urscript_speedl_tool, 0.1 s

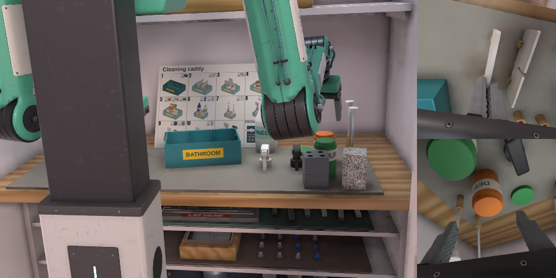R 303 325 1327, 21 90 37, -89 1 46, 80. L -238 370 1321, 0 100 0, -99 0 14, 3. Base. Camera 1287, -1 28 96, 100 5 0

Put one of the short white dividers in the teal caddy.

speedl(in_tool([0.000, 0.000, 0.000, 0.00, 0.00, 0.00]), a=5) # right
rq_move(70) # right
speedl(in_tool([-0.159, -0.143, -0.074, 0.00, 0.00, -0.19]), a=5) # left
rq_move(254) # left
set_base([0.000, 0.000, 0.00])
